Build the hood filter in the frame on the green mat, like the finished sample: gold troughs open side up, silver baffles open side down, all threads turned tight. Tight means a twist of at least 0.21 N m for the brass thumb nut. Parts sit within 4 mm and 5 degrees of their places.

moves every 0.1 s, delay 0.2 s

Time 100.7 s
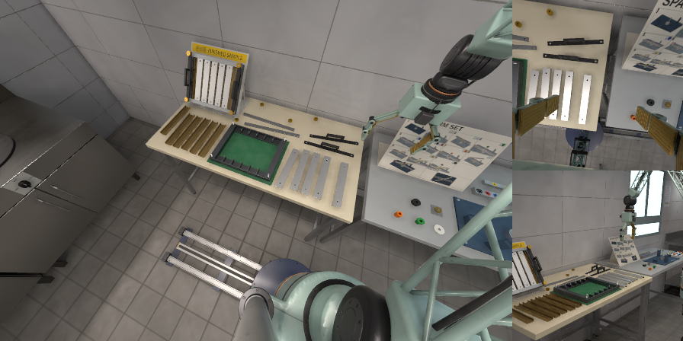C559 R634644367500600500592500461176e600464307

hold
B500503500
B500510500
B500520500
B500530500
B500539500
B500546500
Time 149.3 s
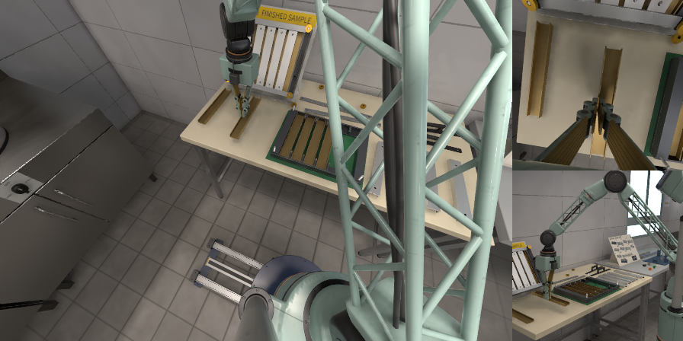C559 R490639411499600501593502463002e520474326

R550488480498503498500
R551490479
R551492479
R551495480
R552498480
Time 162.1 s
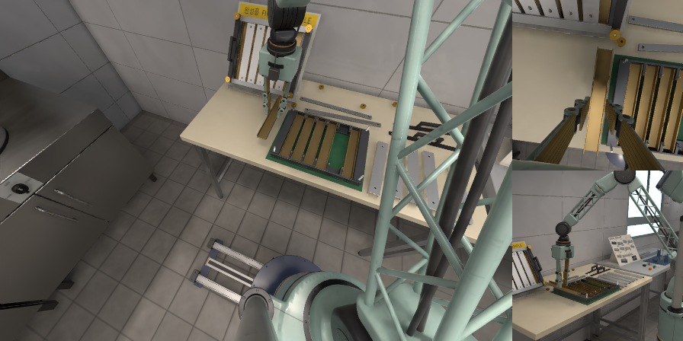C559 R524631401499600501592501461039e538463317

R550501477
R550502476
R551503477
R551503477
R551504477
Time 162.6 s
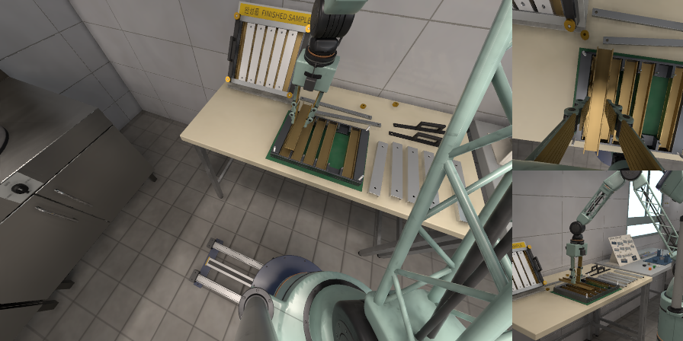C559 R552631388499600501592501461039e553458310

R551504477
R550504477
R548505478
R543506480
R536507485
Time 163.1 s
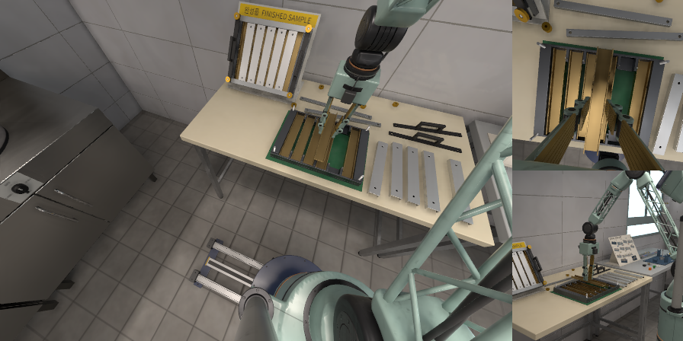C559 R578634376499600501592502461039e567456305

R523509490
R512510495
R505507499
R502503501
hold
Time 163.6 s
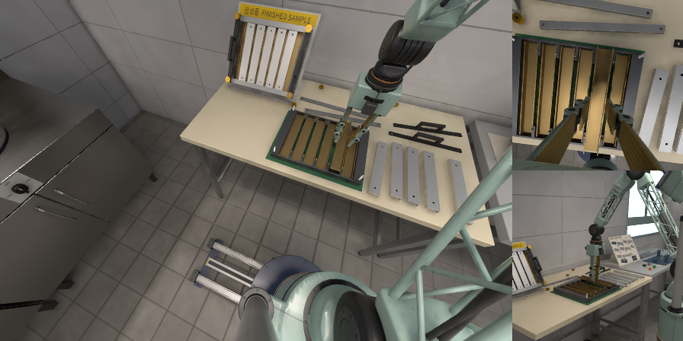C559 R590638370500600500592500461039e573457305

hold
R500501500
R500502500
R500503500
R500504500
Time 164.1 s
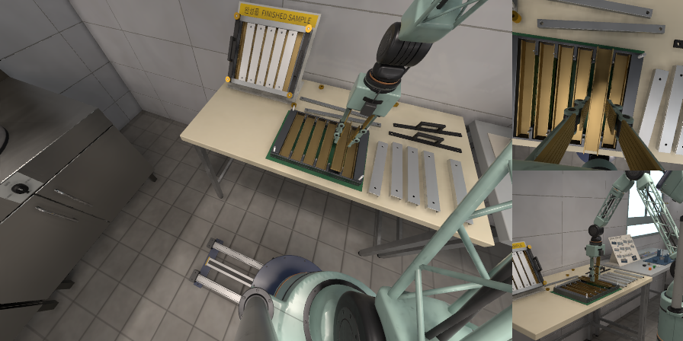C559 R590639371501600500592499461039e573457306

R500504500
R500504500
R500504500
R500505500
R500505500
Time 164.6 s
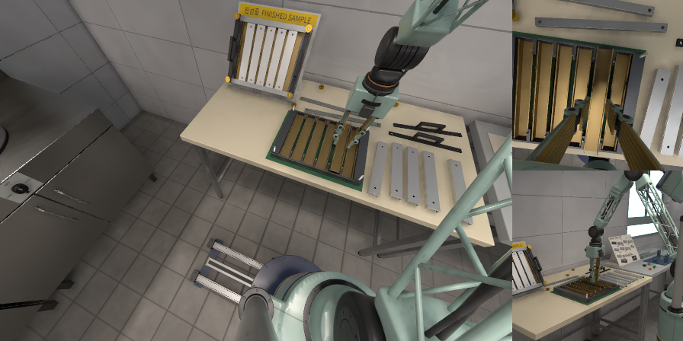C559 R590641371501600500592499461039e574458308

R500505500
R500505500
R500504500
R500504500
R500504499
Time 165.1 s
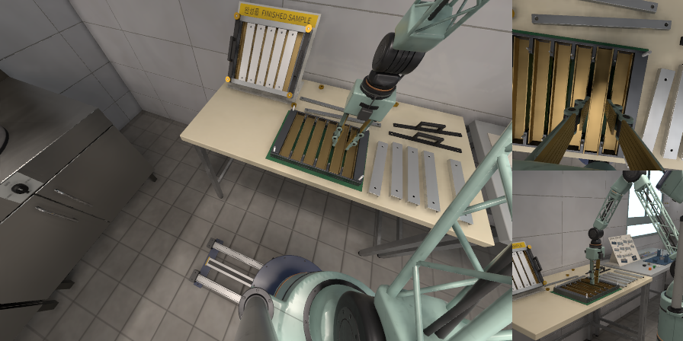C559 R590644371501600500592499461039e574460310

R500504499500500500510
R500502500500500500507
hold
hold
R500500500
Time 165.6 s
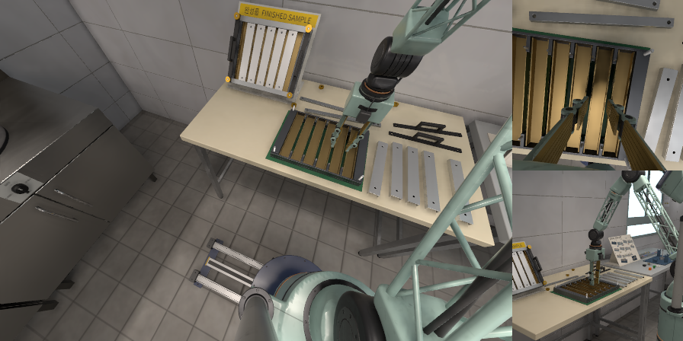C559 R590646371501600500592499461047e574460311

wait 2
R505492497
R512484492
R524483484
R535488479
R542492476500501500500
R543493474500503500500
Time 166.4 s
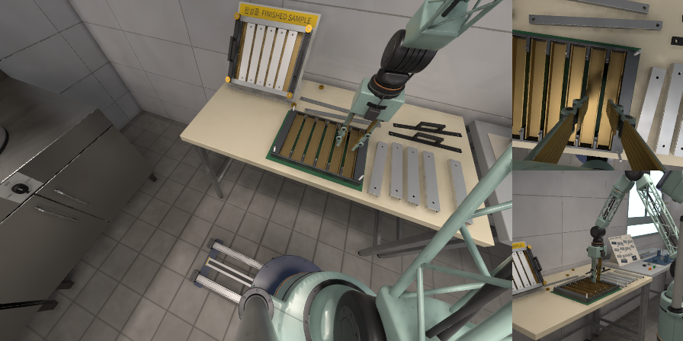C559 R597640366500600500592500461047e579456303

R543498473
R541501474499503499500
R535504479
R528507483
R519510489
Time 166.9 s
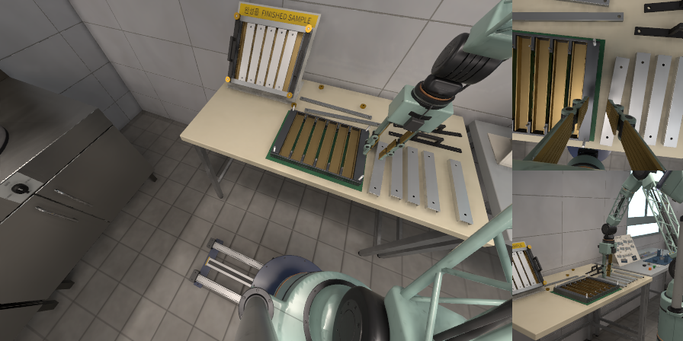C559 R619638352498600501590502457047e591455295

R510511493
R504508497
hold
hold
hold
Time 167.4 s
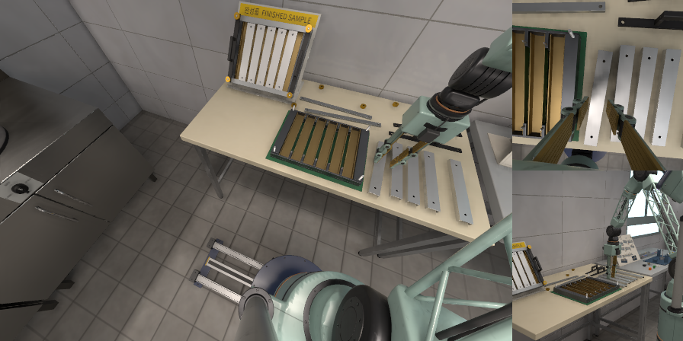C559 R627643348499600500590501457047e596457296

R499508501499501499500
R499515502500502500500
R499517502500502500500
R500514500
R500511500
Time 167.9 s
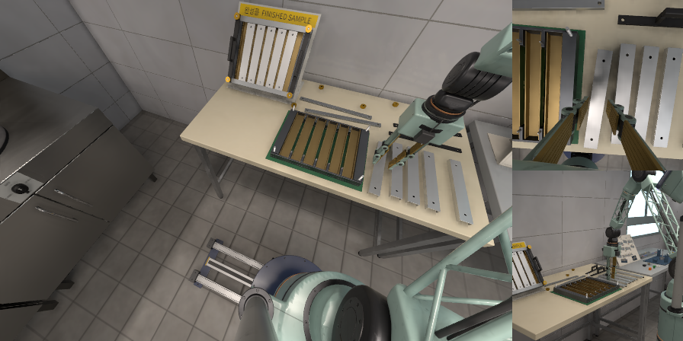C559 R626647348500600500589500455047e597459300

R500507500
R500503500
hold
hold
R500500500500500500480
